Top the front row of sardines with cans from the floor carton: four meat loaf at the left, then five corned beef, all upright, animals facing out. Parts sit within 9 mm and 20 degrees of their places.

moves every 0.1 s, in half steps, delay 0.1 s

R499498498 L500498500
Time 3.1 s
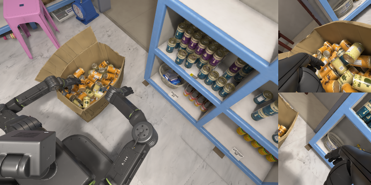C563 R488742366500600500564500577081t513490603i518589604m503590605r489590602l476588586e514674287 L404763387500600500436500423080t513510603i518411604m503411605r489410602l476412586e331723322

hold
Li501500500r500509501l500502501
Lm501500500r500536496l502520506
Li502500500m502500500r502553473l505545497
Lr502543457l506551473
Lr502519463l503531461
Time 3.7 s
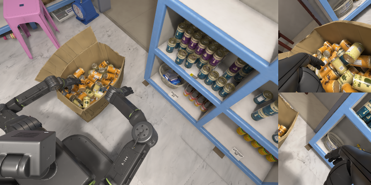C563 R488742366500600500564500577081t513490603i518589604m503590605r489590602l476588586e514674287 L404763387500600500436500423080t513510603i519411604m505411605r490458586l480448589e331723322

Ll501509472
Ll501500489
Lr500499496l501500495
Lr500500498l501500498
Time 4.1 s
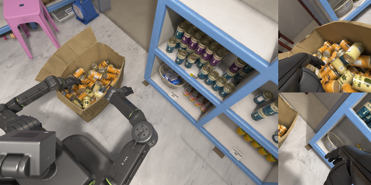C563 R488742366500600500564500577081t513490603i518589604m503590605r489590602l476588586e514674287 L404763387500600500436500423080t513511603i520411604m505411605r491467559l482468553e331723322

Ri501500500r500491501l500498501 Lr500500498l500500498
Rm501500500r500464495l502480506 Lr500500499l500500499
Ri502500500m502500500r502447473l505455497
Rr502458456l506449473
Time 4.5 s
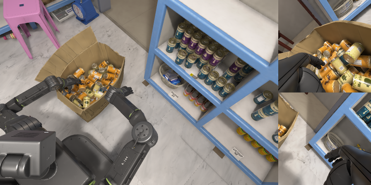C563 R488742366500600500564500577081t513490603i519589604m504590605r489564601l478574591e514674287 L404763387500600500436500423080t513511603i520411604m505411605r492467556l482468551e331723322

Rr502481463l503469461
Rl502491469
Rl500500489
Rr500501496l501500496
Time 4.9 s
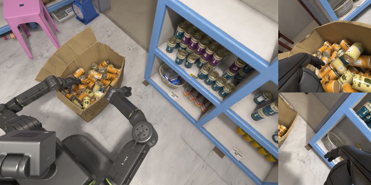C563 R488742366500600500564500577081t513489603i520589604m505590605r491533559l482532553e514674287 L404763387500600500436500423080t513511603i520411604m505411605r492467556l482468551e331723322

Rr500500498 L501476497
L501442497
R502498499r500500499 L499406498
L499380498e487448532
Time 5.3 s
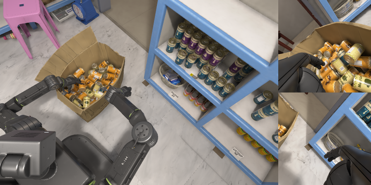C563 R488742366500600500564500577081t513489603i520589604m505590605r492533556l482532551e514674287 L404758387500600500436500423080t513511603i520411604m505411605r492467556l482468551e330721323

L499372498e482426538
L502378499e480414539
L503408498e486428530
L502448499
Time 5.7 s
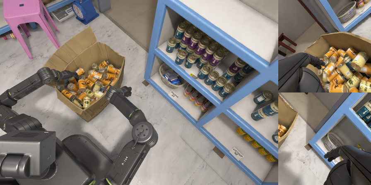C563 R488742366500600500564500577081t513489603i520589604m505590605r492533556l482532550e514674287 L403737387500600500436500423080t513511603i520411604m505411605r492467556l482468551e327708329

L502478499
hold
hold
hold
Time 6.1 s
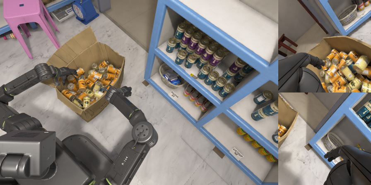C563 R488742366500600500564500577081t513489603i520589604m505590605r492533556l482532550e514674287 L404733387500600500436500423080t513511603i520411604m505411605r492467556l482468551e327706330

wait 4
L499494498
R499488498e498490501 L499484498e500488500
R499470498e498474501 L501470497e500472500
R499454498e498458501 L502456499e501456502
R502450499e498452501 L502450499e500450500
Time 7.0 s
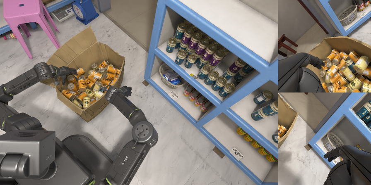C563 R488739366500600500564500577081t513489603i520589604m505590605r492533556l482532550e514670287 L404730387500600500436500423080t513511603i520411604m505411605r492467556l482468551e327703330

R502458499e498460501 L500456500e500456500
hold
hold
R499496498
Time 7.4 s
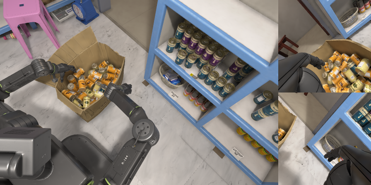C563 R488733366500600500564500577081t513489603i520589604m505590605r492533556l482532550e514665287 L404724387500600500436500423080t513511603i520411604m505411605r492467556l482468551e327697330

hold
hold
hold
B500500501
B503497508
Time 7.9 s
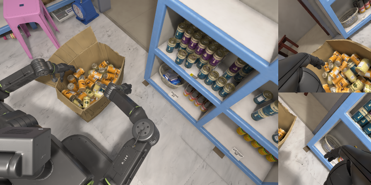C563 R488733366500600500564500577081t513489603i520589604m505590605r492533556l482532550e514665287 L404724387500600500436500423080t513511603i520411604m505411605r492467556l482468551e327697330

B507493522
B512487537
B516483551
B520480562
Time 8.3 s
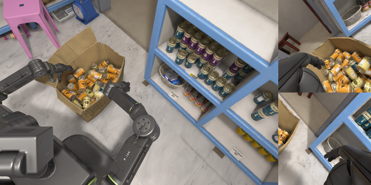C563 R484733371500600500558500582081t513489603i520589604m505590605r492533556l482532550e516665297 L398724386500600500442500419080t513511603i520411604m505411605r492467556l482468551e326697321

B523478570
B525476573
B525476573
B523477569
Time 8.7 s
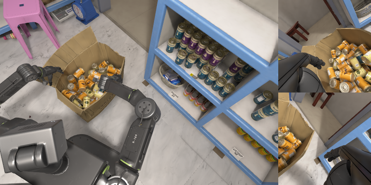C563 R470733383500600500540500592081t513489603i520589604m505590605r492533556l482532550e517665318 L383724381500600500460500408080t513511603i520411604m505411605r492467556l482468551e326697302

B520480562
B516484551
B512488537
B507493521
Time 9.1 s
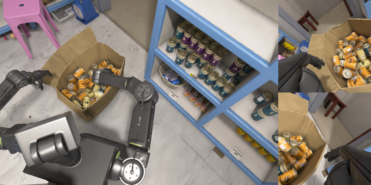C563 R457733391500600500524500597081t513489603i520589604m505590605r492533556l482532550e514665333 L372724374500600500476500403080t513511603i520411604m505411605r492467556l482468551e328697288

hold
hold
hold
hold
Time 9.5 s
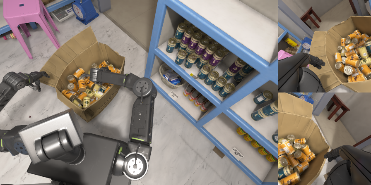C563 R455733392500600500522500598081t513489603i520589604m505590605r492533556l482532550e514664335 L370724373500600500478500402080t513511603i520411604m505411605r492467556l482468551e328697287

R538484500503498493500t500502501i500495501m500498500
R574468500506496487500t500507501i500492501m500492500
R607452500509496480500t500511501m500488500
R620446502509494477500t500507501i500495500m500495500
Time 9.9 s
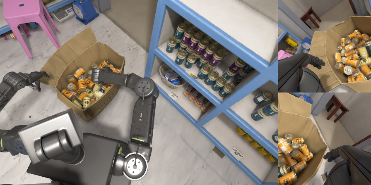C563 R463730392505600502520497598077t513494604i520582605m505584605r492533556l482532550e521660333 L370724373500600500478500402080t513511603i520411604m505411605r492467556l482468551e328697287

R631438501510494475500t500505500i500496500m500495500
R643434501510494472500t500504500i500498500m500498500l500500499
R655426501511494469500t500512501i500495501m500493500r500501498l500500498
R663424502511494469500t500502500i500499500m500499500r500501500l500501500
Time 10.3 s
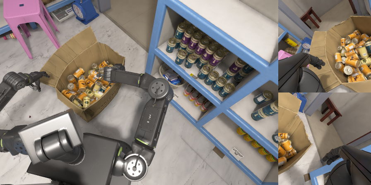C563 R486719393519598509516488598063t513502605i520578605m505578605r492533555l482532550e536652325 L370724373500600500478500402080t513511603i520411604m505411605r492467556l482468551e328697287

R666420503512492466500t500498500
R666418503512492466500t500495499r500500501l500500501
R660420502512494466500
R652422500511494469500e566472425
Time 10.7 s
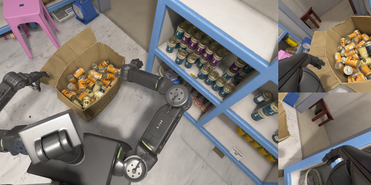C563 R514706394537592517508479597062t513503605i520577605m505577605r492534555l482533550e551645313 L370724373500600500478500402080t513511603i520411604m505411605r492467556l482468551e328697287

R640428500510494472500e556478428
R630432500510494475500e555496434
R619438500509496477500e553514442
R604446500508496478500
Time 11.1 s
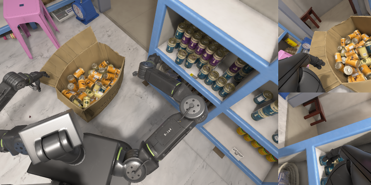C563 R538693395550583524500472596063t513502604i520577605m505577605r492534555l482533550e561643301 L370724373500600500478500402080t513511603i520411604m505411605r492467556l482468551e328697287

R571464500506498484500
R537480498
hold
hold
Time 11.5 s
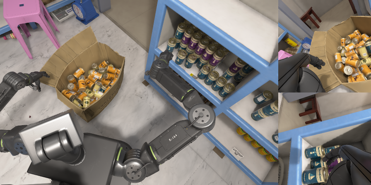C563 R550688395556578527497469595063t513502604i520577605m505577605r492534555l482533550e564645296 L370724373500600500478500402080t513511603i520411604m505411605r492467556l482468551e328697287

hold
R534496531500498500500
R568494561
R590496580
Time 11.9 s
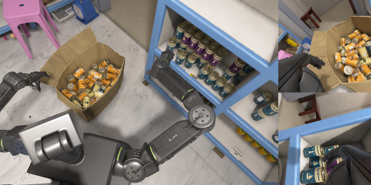C563 R554687399556578527496470595063t513502604i520577605m505577605r492534555l482533550e564645298 L370724373500600500478500402080t513511603i520411604m505411605r492467556l482468551e328697287

R588498579
R581498571503498501500
R573502565
R556510547
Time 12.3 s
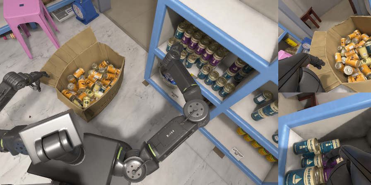C563 R569687412556579527496470595063t513502604i520577605m505577605r492534555l482533550e561649304 L370724373500600500478500402080t513511603i520411604m505411605r492467556l482468551e328697287

R539520532
R522528516
R515532509
R510536505
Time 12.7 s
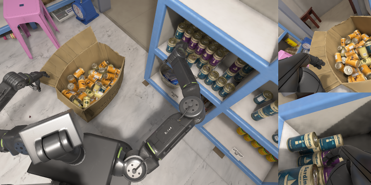C563 R574691416556578528495469595063t513502604i520577605m505577605r492534555l482533550e559652308 L370724373500600500478500402080t513511603i520411604m505411605r492467556l482468551e328697287

R509534503t500504500i500498500m500497500
R507532503t500506500i500495500m500495500
R506526501t500506500m500495500
R504518500t500505500i500495500m500495500
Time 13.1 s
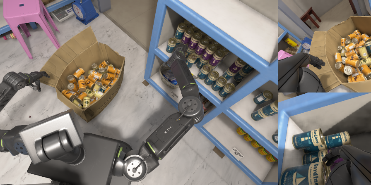C563 R575697417556578528495469595055t513506604i520573605m505573605r492534555l482533550e559655309 L370724373500600500478500402080t513511603i520411604m505411605r492467556l482468551e328697287

Rt500500501i500495500m500499500
Ri500495500
Rt501502500i501500500
Rt501516499i500495500m500493499r500500499l500500499
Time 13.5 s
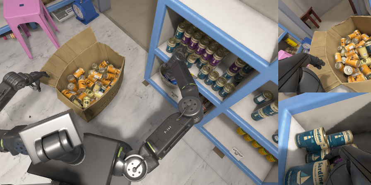C563 R575698417556578528495469595054t512505605i520570605m505573605r492534555l482533550e560656309 L370724373500600500478500402080t513511603i520411604m505411605r492467556l482468551e328697287

Rt502529495i499488499m500487498r500500497l501500498
Rt503536491i498483497m500482496
Ri498483497l501500498
Rt504535491i498481497m500481496r500500498l501500498
